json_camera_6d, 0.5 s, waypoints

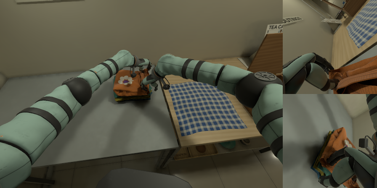R 49 -25 671, 22 50 84, -96 -5 28, 39, tips 13 13 104, 18 64 105, 3 65 105. L 29 -146 766, 16 37 91, -83 55 -7, 23, tips 13 -20 104, 18 -55 105, 3 -56 105. Base. Head 8 46. Camera 597, -1 -62 -78
{"right": {"position": [0.049, -0.025, 0.671], "rotation": [-0.183, 0.863, -0.471, -0.958, -0.048, 0.283], "gripper": 0.039, "thumb": [0.013, 0.013, 0.104], "index": [0.018, 0.064, 0.105], "middle": [0.003, 0.065, 0.105]}, "left": {"position": [0.029, -0.146, 0.766], "rotation": [0.527, 0.750, -0.400, -0.834, 0.547, -0.072], "gripper": 0.023, "thumb": [0.013, -0.020, 0.104], "index": [0.018, -0.055, 0.105], "middle": [0.003, -0.056, 0.105]}, "base": [0.000, 0.000, 0.000], "head": [0.139, 0.803]}

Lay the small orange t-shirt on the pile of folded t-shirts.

{"right": {"position": [0.067, -0.027, 0.672], "rotation": [-0.179, 0.865, -0.468, -0.955, -0.039, 0.293], "gripper": 0.039, "thumb": [0.013, 0.013, 0.104], "index": [0.017, 0.065, 0.106], "middle": [0.003, 0.065, 0.105]}, "left": {"position": [0.047, -0.149, 0.767], "rotation": [0.531, 0.747, -0.400, -0.822, 0.568, -0.031], "gripper": 0.022, "thumb": [0.013, -0.021, 0.105], "index": [0.018, -0.055, 0.105], "middle": [0.003, -0.056, 0.105]}, "base": [0.000, 0.000, 0.000], "head": [0.138, 0.803]}
